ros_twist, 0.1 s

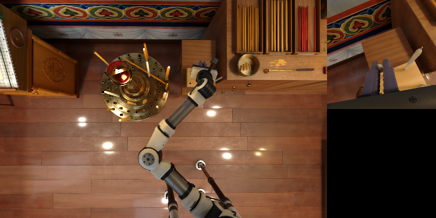R 903 -7 236, 63 -14 -77, -21 -98 0, 7. Base. Camera 683 211 1173, 1 -2 -100, -4 -100 2

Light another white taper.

twist: {linear: {x: 0.000, y: 0.000, z: 0.000}, angular: {x: 0.00, y: 0.00, z: 0.00}}
gripper: {position: 0.001}
cmd_vel: {linear: {x: 0.000, y: 0.000}, angular: {z: 0.00}}
